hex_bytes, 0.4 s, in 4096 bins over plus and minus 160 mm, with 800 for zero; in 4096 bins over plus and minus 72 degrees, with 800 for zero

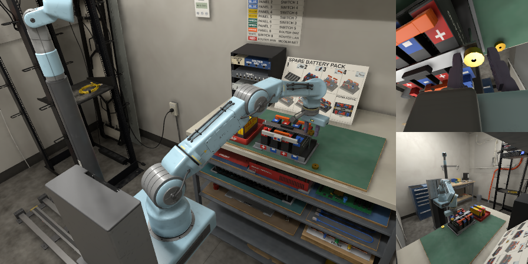R 414 706 1041, 0 100 0, 67 0 -74, 36. Base. Camera 836, -5 54 84, 100 9 0

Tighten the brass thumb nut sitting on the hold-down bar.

7678427F78018022D180E800800800
